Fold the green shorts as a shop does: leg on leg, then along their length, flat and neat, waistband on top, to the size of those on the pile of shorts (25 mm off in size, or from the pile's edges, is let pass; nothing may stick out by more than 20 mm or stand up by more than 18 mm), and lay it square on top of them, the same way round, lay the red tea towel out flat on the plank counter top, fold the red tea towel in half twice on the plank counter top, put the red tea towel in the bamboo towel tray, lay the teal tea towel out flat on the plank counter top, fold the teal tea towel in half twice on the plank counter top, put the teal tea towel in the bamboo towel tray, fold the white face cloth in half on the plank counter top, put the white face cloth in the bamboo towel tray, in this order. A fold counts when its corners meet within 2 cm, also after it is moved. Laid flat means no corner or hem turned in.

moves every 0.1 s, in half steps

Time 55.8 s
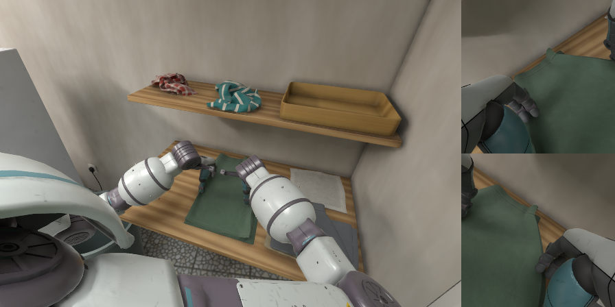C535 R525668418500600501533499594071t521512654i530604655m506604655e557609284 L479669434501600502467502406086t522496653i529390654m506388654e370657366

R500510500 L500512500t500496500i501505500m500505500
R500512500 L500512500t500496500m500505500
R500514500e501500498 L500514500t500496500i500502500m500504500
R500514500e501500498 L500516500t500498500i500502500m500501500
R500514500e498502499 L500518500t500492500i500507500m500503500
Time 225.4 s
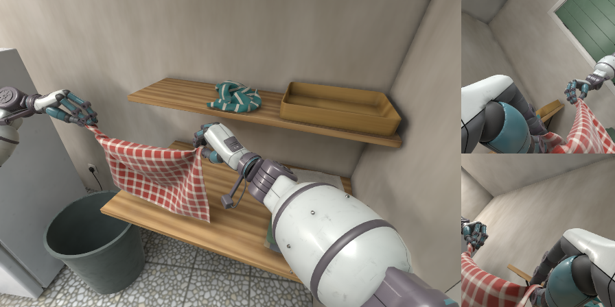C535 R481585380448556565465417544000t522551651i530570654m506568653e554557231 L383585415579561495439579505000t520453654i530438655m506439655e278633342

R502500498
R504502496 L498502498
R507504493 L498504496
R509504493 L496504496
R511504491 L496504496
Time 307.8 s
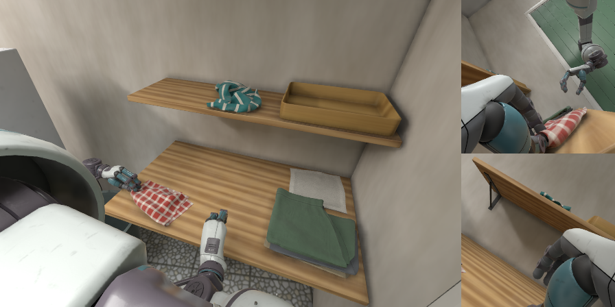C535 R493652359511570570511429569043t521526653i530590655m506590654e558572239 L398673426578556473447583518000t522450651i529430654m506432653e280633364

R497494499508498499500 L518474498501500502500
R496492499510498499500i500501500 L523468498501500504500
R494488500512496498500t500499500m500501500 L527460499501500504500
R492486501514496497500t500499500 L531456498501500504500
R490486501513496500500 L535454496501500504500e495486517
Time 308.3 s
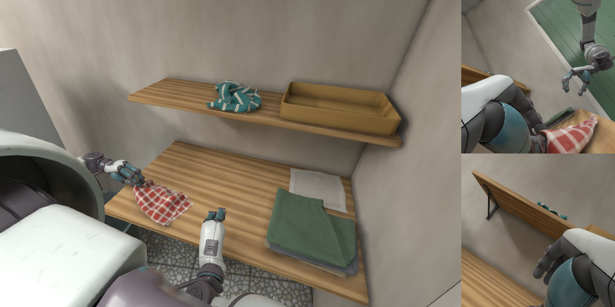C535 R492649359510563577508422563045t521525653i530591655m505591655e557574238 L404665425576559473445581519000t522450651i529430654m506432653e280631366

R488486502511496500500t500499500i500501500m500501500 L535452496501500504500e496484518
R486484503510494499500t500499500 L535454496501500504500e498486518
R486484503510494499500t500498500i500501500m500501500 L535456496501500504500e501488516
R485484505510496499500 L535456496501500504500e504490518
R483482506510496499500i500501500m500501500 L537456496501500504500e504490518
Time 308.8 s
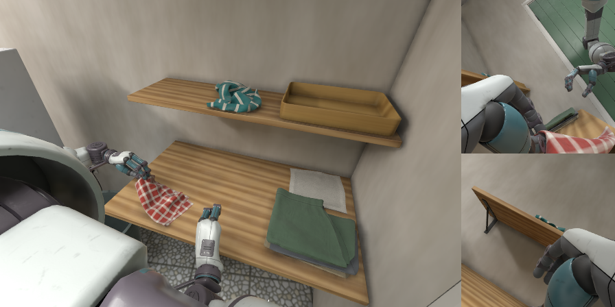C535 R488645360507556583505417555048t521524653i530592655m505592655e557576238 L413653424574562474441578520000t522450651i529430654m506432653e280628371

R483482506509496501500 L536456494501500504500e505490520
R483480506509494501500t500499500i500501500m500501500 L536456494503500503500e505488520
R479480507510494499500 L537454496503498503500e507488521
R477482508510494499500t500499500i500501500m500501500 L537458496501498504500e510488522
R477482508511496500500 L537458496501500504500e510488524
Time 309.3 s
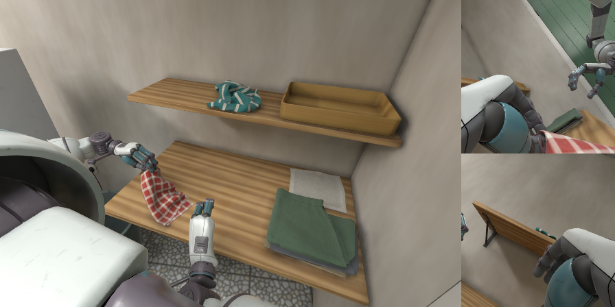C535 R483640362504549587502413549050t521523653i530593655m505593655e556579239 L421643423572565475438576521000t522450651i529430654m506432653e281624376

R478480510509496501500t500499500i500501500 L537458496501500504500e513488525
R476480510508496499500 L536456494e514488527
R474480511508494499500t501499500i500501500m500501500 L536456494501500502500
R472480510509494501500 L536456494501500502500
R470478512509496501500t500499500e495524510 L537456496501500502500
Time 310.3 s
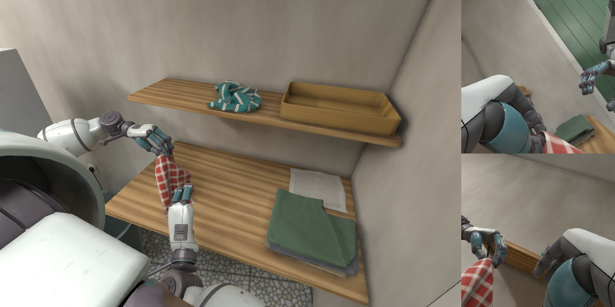C535 R467629369498534594499406534054t521521653i530595655m505596655e552594242 L442620420567570476434572523000t522450651i529430654m506432653e291618391

R469482515506496500500 L528466496501498502500
R474486511504496499500 L522474497
R480490509504496501500 L518482496500500500500
R489494504503498501500 L510490499
hold
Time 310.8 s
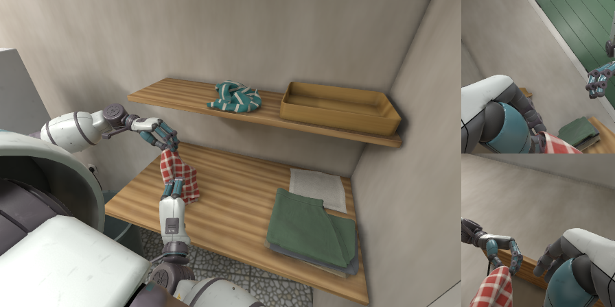C535 R461625372495531595499405531055t521520653i530595655m505596655e549600244 L447614419567571477433571523000t522450651i529430654m506432653e295615395

hold
hold
hold
hold
hold
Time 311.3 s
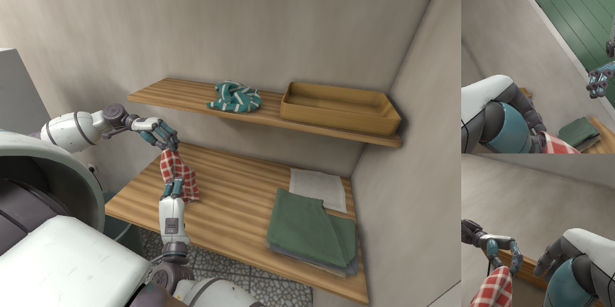C535 R461625372495531595499405531055t521520653i530595655m505596655e549600244 L447614420567571477433571523000t522450651i529430654m506432653e295615395

hold
hold
hold
hold
hold
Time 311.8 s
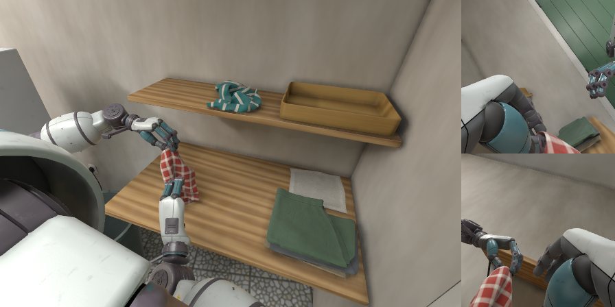C535 R461625372495531595499405531055t521520653i530595655m505596655e549600244 L447614420567571477433571523000t522450651i529430654m506432653e294615395

hold
hold
hold
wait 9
R502506506496500501500 L499496498
R503514509492498503500 L497492499
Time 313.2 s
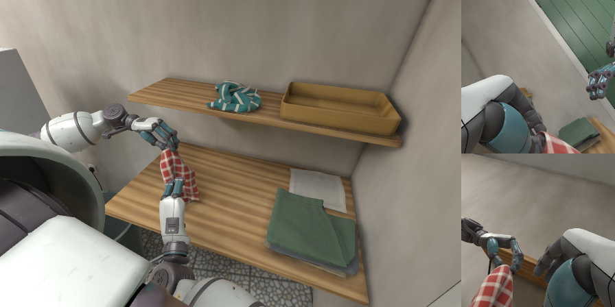C535 R461626373495532595499405532055t521520653i530596655m505596655e549600244 L447613419567571477433571523000t522450651i529430654m506432653e294615395

R505524515489496506500 L496488499
R509532520486496507500 L495484498501500502500
R510538524482496508500 L497478497
R511542526480496509500 L495474498
R511546526479496512500 L494474496
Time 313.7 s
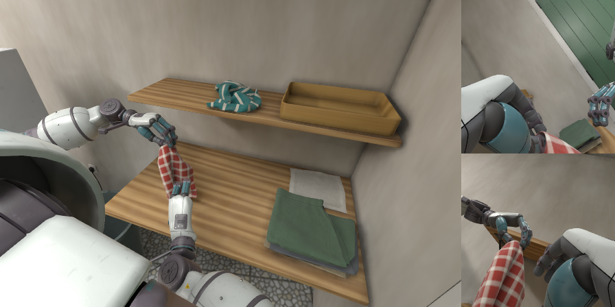C535 R463636378489545589505411546055t521520653i530596655m505596655e550600246 L446608419566571477433570523000t522450651i529430654m506432653e293613396

R511546526477496514500 L492472494e490480508
R511546526476494517500 L492470494501500502500
R513546525475494519500e508492518 L492468496
R512544523475494519500 L492468496
R514540521477494521500 L492470496
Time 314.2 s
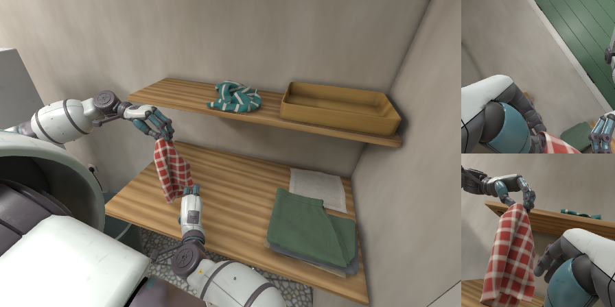C535 R466649384476560577515424564055t521520653i530596655m505596655e551600249 L444601418565572477432569524000t522450651i529430654m506432653e291608398

R511534519478494522500 L492468494501500502500
R510530518478496522500t500501500i500499500m500499500 L492470494
R510524516481496524500 L492470496
R510520516483496523500 L494472496
R510516516483494525500 L494468496501500502500
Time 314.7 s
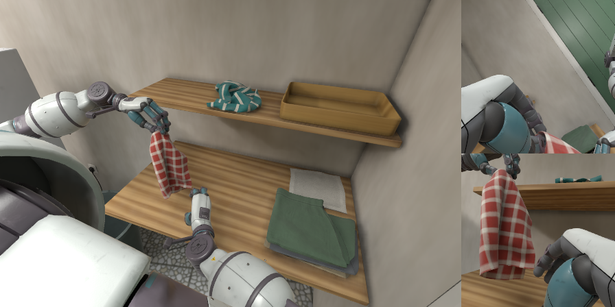C535 R467656388459565564526441576053t521521653i530595655m505595655e552599252 L442593416565573478431568524000t522450651i529430654m506432653e289604400

R506512513484494527500 L492470496
R508508512484496527500 L492470496e492476507
R508502512486496526500 L492472494
R511496513488496527500 L492470494501500502500
R510496511489496529500 L492474494
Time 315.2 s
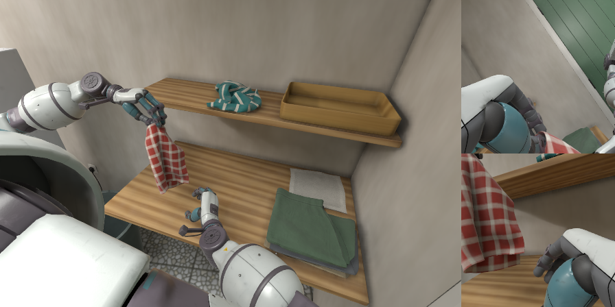C535 R469657391441560554535459584053t521521653i530595655m505595655e553597253 L440585415563574478430567524000t522450651i529430654m506432653e287598401

R510490511491496529500 L494470496
R510488511491496529500e488518483 L495470498
R510482511492496530500e475536471 L494472496501500502500
R510476511494498532500t500501500i500499500m500499500e463550462 L492472496
R515474512495498529500t500503500i500497500m500498500e456558458 L492472496
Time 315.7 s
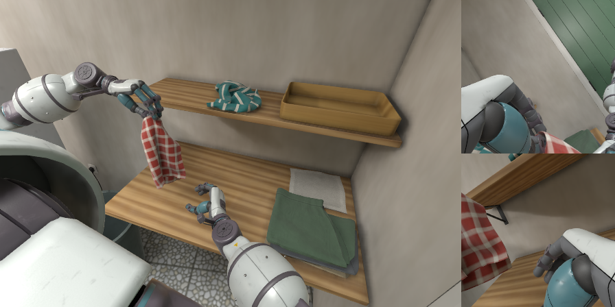C535 R471651394424545548541476588052t521522653i530594655m505594655e548604247 L438578415563575478429566524000t522450651i529430654m506432653e286594403

R517472511495498529500t500501500i500499500m500499500 L492472496
R518466511498498530500 L494474496501500502500
R523462511500498532500 L494472496
R524462509500498532500 L494474496
R524458509500498532500e473532488 L492474496
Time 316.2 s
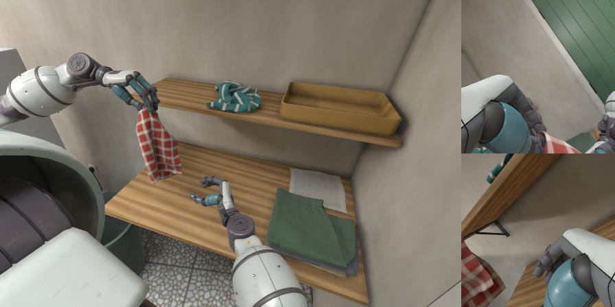C535 R475642396414526545543488589050t521523653i530593655m505593655e537617239 L436572414562576479429565525000t522450651i529430654m506432653e285590404

R524456509502498529500e483520495 L492474496501502502500
R526458508504498528500e484518497 L494476496
R527458505505498528500e486516496 L497476497
R529460505505498526500i500499500e491512499 L497480497
R527464503504498524500e496508499 L495482498
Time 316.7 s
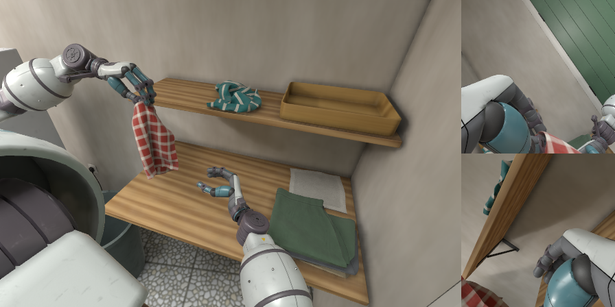C535 R483629398410500543543497590050t521523653i530593655m505593655e534620239 L435565413561576479428565525000t522450651i529430654m506432653e285587406

R524466502505498520500e498502501 L495482498
R520474502503500516500 L497486497501500502500
R515482501502500512500i500501500e500500500 L497492499
R506492500
R503496501 L500498500
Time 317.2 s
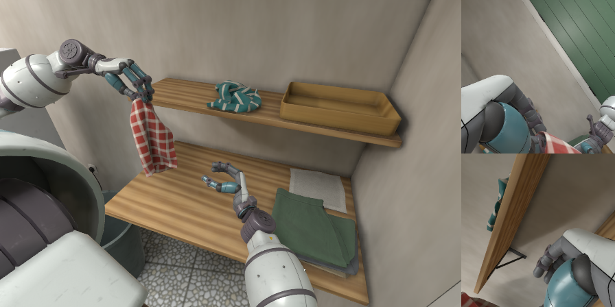C535 R486623398410490542542500591050t521522653i530593655m505593655e535620239 L434563412560577479428564526000t522450651i529430654m506432653e285585406

L500498500
hold
hold
hold
hold
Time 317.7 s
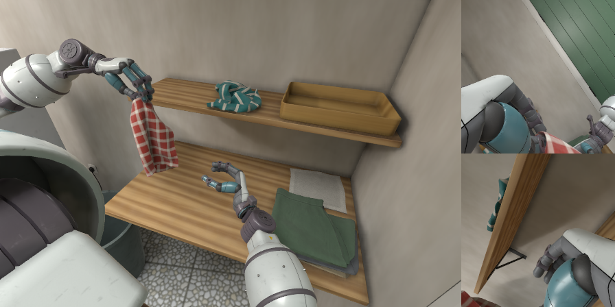C535 R487623398410490542542500591050t521522653i530593655m505593655e534620239 L434562412560577479428564526000t522450651i529430654m506432653e285585406

hold
hold
hold
hold
hold
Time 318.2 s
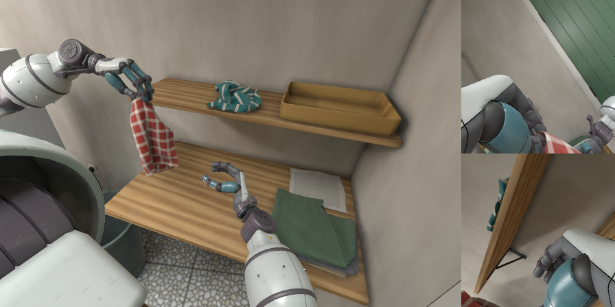C535 R487623398410490542542500591050t521522653i530593655m505593655e534620239 L434563412560577479428564526000t522450651i529430654m506432653e285585406

hold
hold
hold
hold
hold
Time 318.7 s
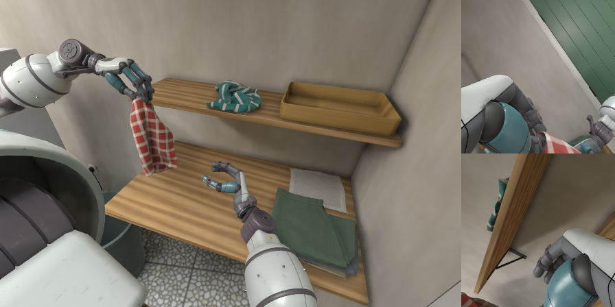C535 R487623398410490542542500591050t521522653i530593655m505593655e534620239 L434563412560577479428564526000t522450651i529430654m506432653e285585406

hold
hold
hold
hold
hold
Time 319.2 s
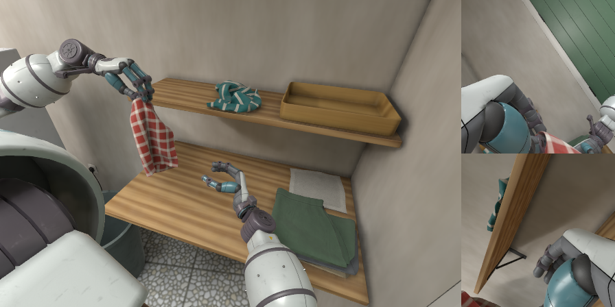C535 R487623398410490542542500591050t521522653i530593655m505593655e534620239 L434563412560577479428564526000t522450651i529430654m506432653e285585406

hold
hold
hold
R494500500499500504500i500499500m500499500
R485498501498500507500t500503500i500497500m500498500e499502503
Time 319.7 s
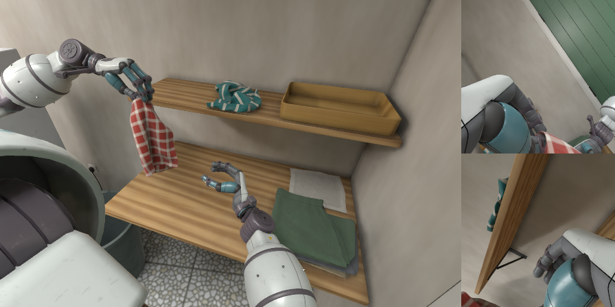C535 R486623398410488542542501591050t521523653i530593655m505593655e534621239 L434563412560577479428564526000t522450651i529430654m506432653e285585406

R475498500499500509500t500501500i500498500e501500504
R468496500498500511500t500501500e500502506
R462498500497498516500t500505499i500497499m500498499e496510506
R458494502498498518500t500502500i500497500m500497500e492514507
R456494501498500518500t500500501i500499500m500499500
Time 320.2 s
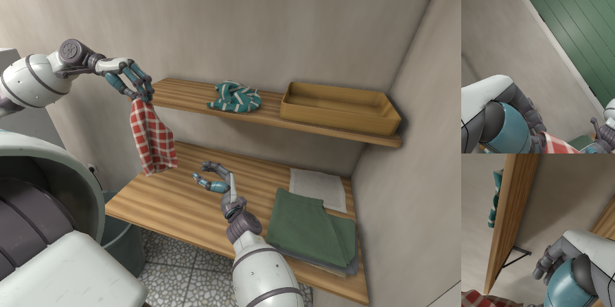C535 R477622398412478542541508591042t522526653i530589654m505590654e533623241 L434563412560577479428564526000t522450651i529430654m506432653e285585406

R456496501497500516500t500503500i500498500m500499500
R458498500496500514500t500502500m500498500
R464494500496498514500i500499500m500499500e487516506
R473498501498500511500t500504500i500497500m500498500e491510505
R481500500498500507500t500499500i500501500m501500500e493510505
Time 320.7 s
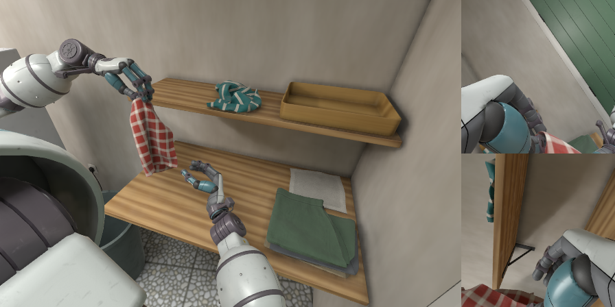C535 R468621398415469543540515591037t522530653i530586654m506588654e529628242 L434562412560577479428564526000t522450651i529430654m506432653e285585406

R489500500499500504500t500503500i500498500m500498500 Le496494499
R496500499t499500500i500501500m500499500
hold
Rt500499500
hold
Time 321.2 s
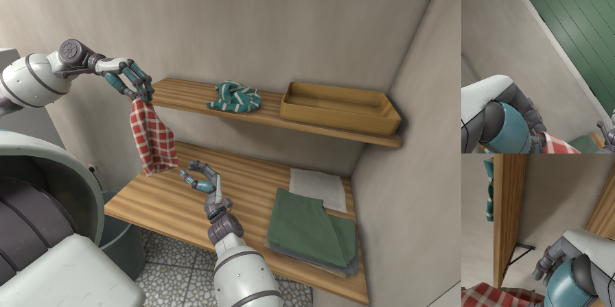C535 R467621398415468542539516591037t521529653i530587654m506587654e528629242 L434563412560577479428564526000t522450651i529430654m506432653e284584406

hold
hold
hold
hold
hold
hold
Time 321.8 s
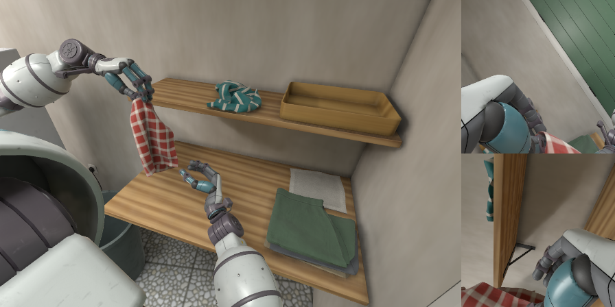C535 R467621398415468542539516591037t521529653i530587654m506587654e528629242 L434563412560577479428564526000t522450651i529430654m506432653e284584406

hold
R496498501t500501500
R494496500t500505500i500498500m500499500
R487494500t500499500i500501500m500501500
R485494501t500503500i500498500m500499500
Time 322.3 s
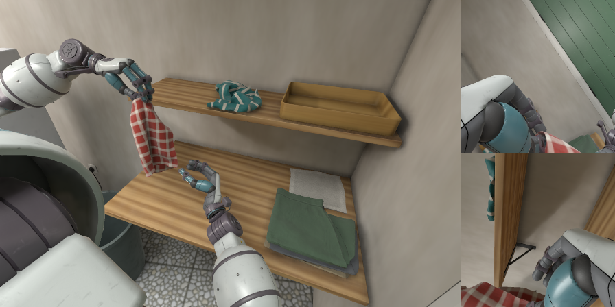C535 R465620398415468542539516591034t522532653i530586654m506586654e527629242 L434563412560577479428564526000t522450651i529430654m506432653e284584406

R482494502t500499500i500499500
R480492505t500501500i499500500m500499500
R479490505t500504500i500498500m500498500
R479490505t500501500
R478492503t500502500
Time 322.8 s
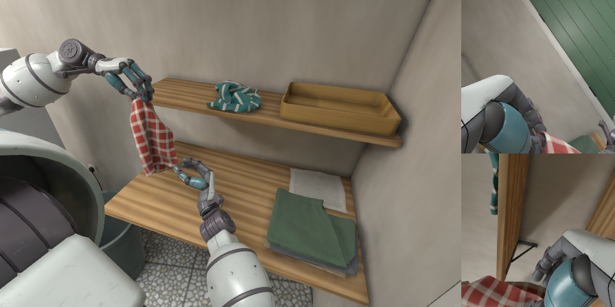C535 R460618399415468542539516591030t522534653i530584654m506585654e526632244 L434563412560577479428564526000t522450651i529430654m506432653e284584406

R478494503t500499500
R479494505t500501500
R479494507t500499500m500499500
R481494507
R482494504
